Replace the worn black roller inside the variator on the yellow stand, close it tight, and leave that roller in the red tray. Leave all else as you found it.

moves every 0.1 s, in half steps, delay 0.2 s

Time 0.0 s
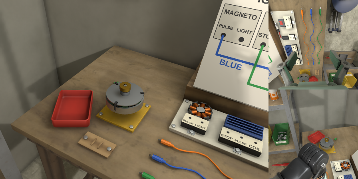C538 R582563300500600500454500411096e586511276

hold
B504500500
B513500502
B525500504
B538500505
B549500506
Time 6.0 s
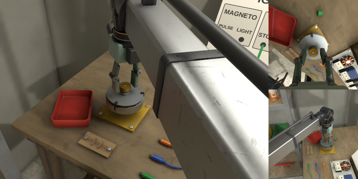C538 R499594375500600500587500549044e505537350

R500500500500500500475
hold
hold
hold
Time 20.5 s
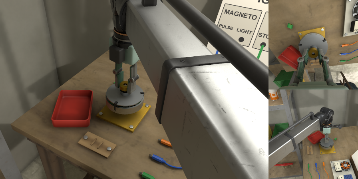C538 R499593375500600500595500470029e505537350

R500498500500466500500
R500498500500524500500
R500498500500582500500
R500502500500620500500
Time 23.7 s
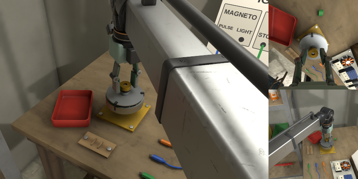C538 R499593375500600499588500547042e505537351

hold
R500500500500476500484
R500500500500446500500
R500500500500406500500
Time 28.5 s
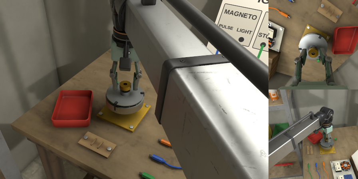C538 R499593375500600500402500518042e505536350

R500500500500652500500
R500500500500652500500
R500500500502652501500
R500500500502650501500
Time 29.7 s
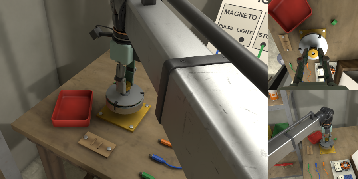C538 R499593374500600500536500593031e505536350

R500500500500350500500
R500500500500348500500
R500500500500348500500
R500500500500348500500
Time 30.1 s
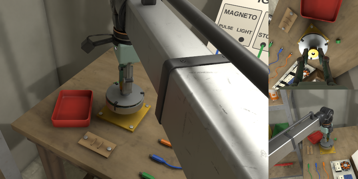C538 R499593375500600500453500588031e505536350

R500500500500348500500
R500500500500348500500
R500500500500350500500
R500500500500350500500
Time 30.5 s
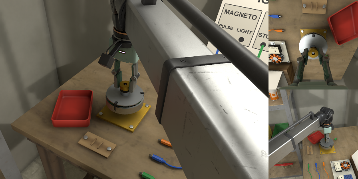C538 R499593375500600500402500518030e505536350

R500500500500348500500
R500500500500348500500
R500500500500348500500
R500500500500348500500
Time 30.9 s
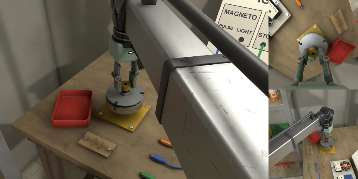C538 R499593375500600500432500427030e505536350

R500500500500348500500
R500500500500348500500
R500500500500348500500
R500500500500348500500
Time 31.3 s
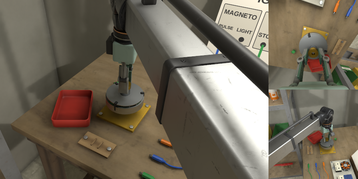C538 R499593374500600500504500400030e505536350

R500500500500350500500
R500498500500350500500
R500498500500352500500
R500496500500372500500
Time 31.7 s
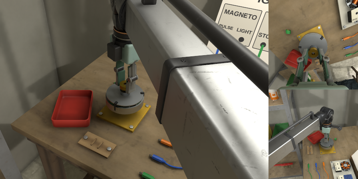C538 R499593374500600500580500441030e505536350

R500496500500402500500
R500496500500440500500
hold
hold
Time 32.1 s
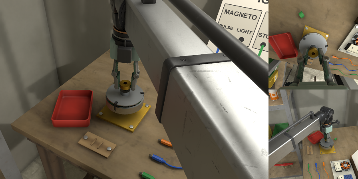C538 R499592375500600500600500502030e505536351

hold
hold
R500488500
R501476498
R501464491
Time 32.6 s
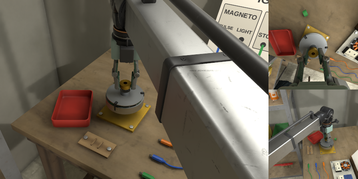C538 R499592375500600500600500504030e505535351

R503462479
R509474459500502500500
R513492436500504500500
R518518415500506500500
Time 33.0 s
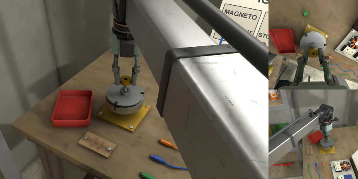C538 R499586372500600500600500504030e506530347

R520538400500508500500
R521560396500508500500
R520576400500508500500
R517588417500508500500
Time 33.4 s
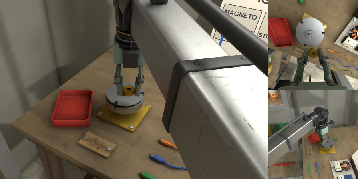C538 R502590358500600500600500500030e509535332

R514592438500508500500
R508586460
R503576479500504500500
R501556491
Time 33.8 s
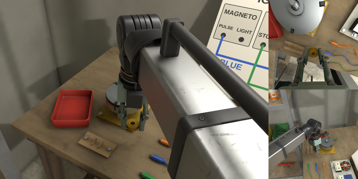C538 R505605344500600500600500496030e512548319

R502540497
R500522500
R500512500500500500513
R500504500
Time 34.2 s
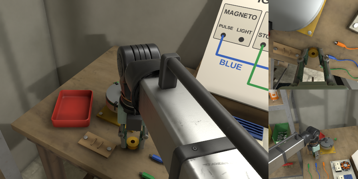C538 R505614342500600500600500494030e512555318

hold
hold
hold
hold
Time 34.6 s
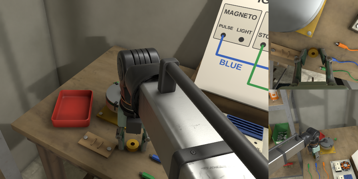C538 R505615342500600500600500494044e512556318

R500488500
R500472500500502500500
R501450503500510500500
R499432509500520500500
R495414527500536500500
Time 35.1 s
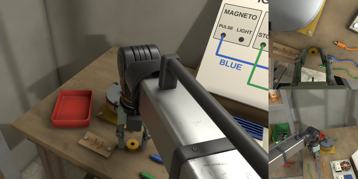C538 R505611343500600500600500493044e512552318

R490404548500552500503
R483404574500566500500
R480416595500574500500
R476436609500574500500
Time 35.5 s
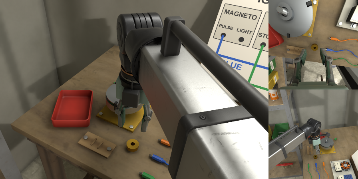C538 R503594351500600500592500461047e510539325

R477458612500568500500
R480486600500554500500
R484510581500540500500
R489532549500526500500
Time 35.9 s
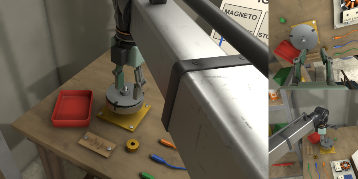C538 R500587368500600500573500432047e506531344

R494546525500514500500
R498546508
R499540502500502500500
R500524500
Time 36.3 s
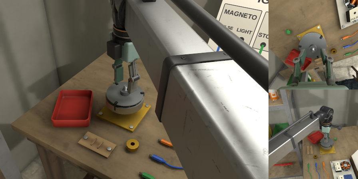C538 R499594374500600500564500423047e505537350

R500514500502500501468
hold
hold
hold
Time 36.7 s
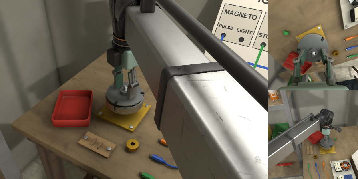C538 R499597375500600500564500423037e505540350

hold
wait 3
R500492500
R500484500
R500474500
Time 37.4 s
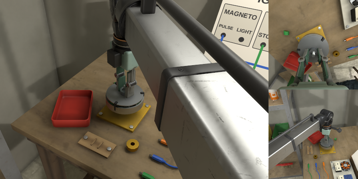C538 R499597375500600500564500423025e505540350

R500466500
R500456500
R502448504
R512448514
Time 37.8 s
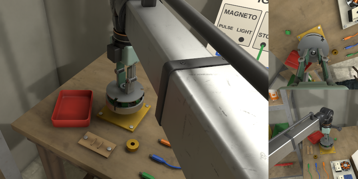C538 R499591375500600500564500423025e505535350

R524456531
R541472553
R555492571
R567518582
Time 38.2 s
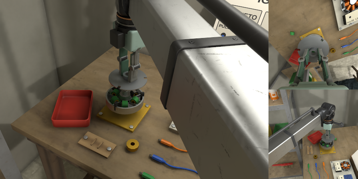C538 R502584379500600500564500423025e508529354

R569540588
R565564581
R557584572
R542596554
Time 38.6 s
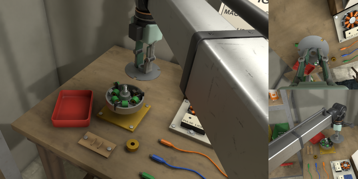C538 R513590393500600500564500423025e518533369

R529598536
R516586519
R508572510
R502554504
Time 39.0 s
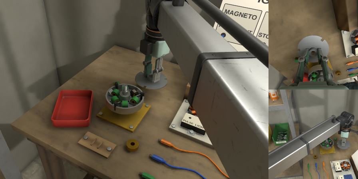C538 R519606401500600500564500423025e523548376

R499536502
R500522500
R500512500500500500518
hold
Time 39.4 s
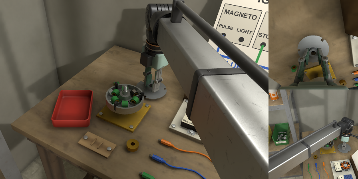C538 R520614401500600500564500423025e523555376

R500502500
hold
hold
hold
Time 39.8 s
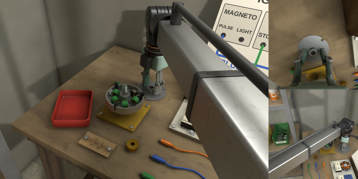C538 R520615401500600500564500423043e523556377

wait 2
R500488500
R500474500500500500497
R498454496500502500500
R493440491500504500487
R486424477498506499500
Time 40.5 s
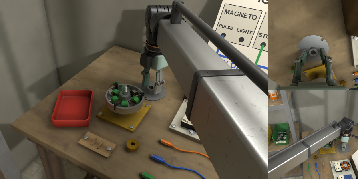C538 R520612401500600500564500423043e523553376

R475414464500508500488
R462412442500510500500
R453418427500512500500
R448434420500512500500
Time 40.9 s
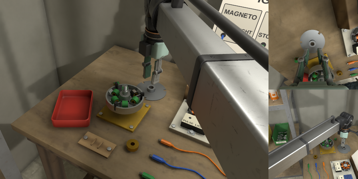C538 R517599397500600500561500421018e520540371

R447452421500510500500
R454478433500508500500
R463500445497506501500
R477522465
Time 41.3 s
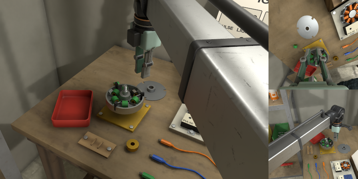C538 R508588384500600501556500417018e512532358

R488538481
R494540494
R498534499500500500500
R500520500
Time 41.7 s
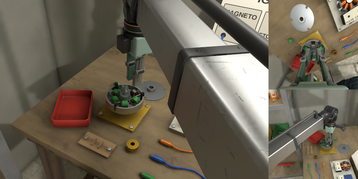C538 R504592378500600500554500416018e510536354

hold
hold
hold
hold
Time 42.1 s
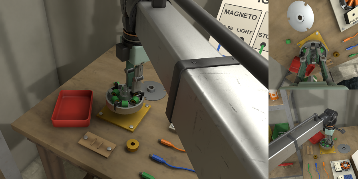C538 R504595378500600500554500416018e510539354

R500504500
R500510500
R500514500
R500514500
R498512499
R500510500
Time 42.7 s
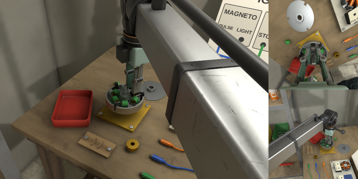C538 R504597378500600500554500416018e510540354

R500508500
R500506500
R500504500
R500504500500500500491
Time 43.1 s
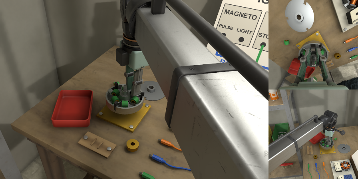C538 R504599378500600500554500416018e510542354

hold
hold
hold
hold
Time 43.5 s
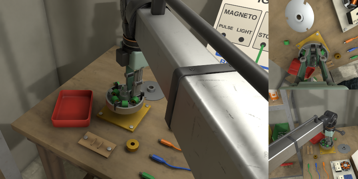C538 R504599378500600500554500416014e510542354

hold
hold
R500502500500500500490
hold
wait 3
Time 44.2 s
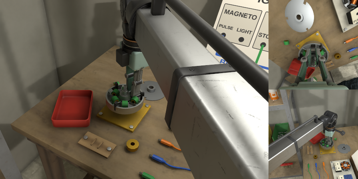C538 R504599378500600500554500416013e510542354

R500494500
R500484500
R500474500
R500466500
R500456500
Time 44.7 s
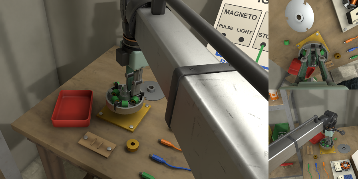C538 R504597378500600500554500416013e510540354

R499444502
R496438500500504500500
R489440498500508500500
R468454495500516500500
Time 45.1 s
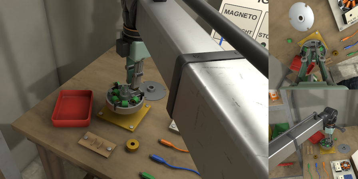C538 R504588378500600500554500416013e510532354

R446472493500524500500
R419496491500538500500
R401516490500550500500
R387534486500562500500
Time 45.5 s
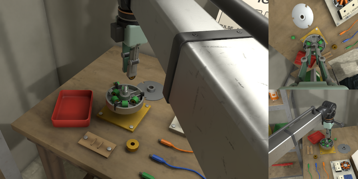C538 R498582377500600500545500411013e503527353

R383548485500568500500
R388556484500568500500
R399558486499562502500
R416554489501548503500
